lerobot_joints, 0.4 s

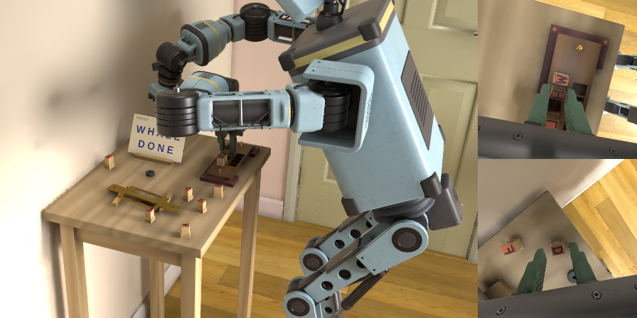R joints 122 12 -105 74 -93 78 -92, 608 -64 55, 16 -9 -98, -43 -90 1, 34. L joints 118 31 -102 126 -100 63 5, 368 32 46, 0 -31 -95, -100 2 0, 22. Torso joints 380. Base. Camera -129 1587 863, 25 -85 -46, -95 -31 5
{"right_j1.pos": 122.4, "right_j2.pos": 12.0, "right_j3.pos": -104.9, "right_j4.pos": 73.7, "right_j5.pos": -93.3, "right_j6.pos": 77.5, "right_j7.pos": -91.8, "right_grip.pos": 31, "left_j1.pos": 117.7, "left_j2.pos": 31.4, "left_j3.pos": -101.8, "left_j4.pos": 126.1, "left_j5.pos": -99.9, "left_j6.pos": 62.7, "left_j7.pos": 5.1, "left_grip.pos": 20, "t1.pos": 380.4, "forward.pos": 0.0, "left.pos": 0.0, "turn_left.pos": 0.0}

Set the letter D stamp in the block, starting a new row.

{"right_j1.pos": 120.9, "right_j2.pos": 11.4, "right_j3.pos": -105.7, "right_j4.pos": 73.0, "right_j5.pos": -94.4, "right_j6.pos": 76.3, "right_j7.pos": -91.8, "right_grip.pos": 20, "left_j1.pos": 122.1, "left_j2.pos": 38.0, "left_j3.pos": -100.3, "left_j4.pos": 130.8, "left_j5.pos": -94.9, "left_j6.pos": 64.0, "left_j7.pos": 3.3, "left_grip.pos": 20, "t1.pos": 378.0, "forward.pos": -0.1, "left.pos": 0.2, "turn_left.pos": 0.0}
